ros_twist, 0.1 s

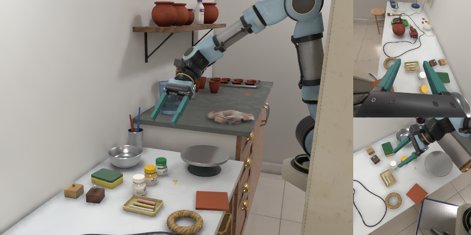R 606 -307 261, 65 41 -64, 56 -83 2, 62. Camera 972 568 549, -40 -87 -29, -91 42 1

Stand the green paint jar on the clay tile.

twist: {linear: {x: -0.122, y: -0.207, z: -0.044}, angular: {x: -0.25, y: 0.38, z: -0.49}}
gripper: {position: 0.062}
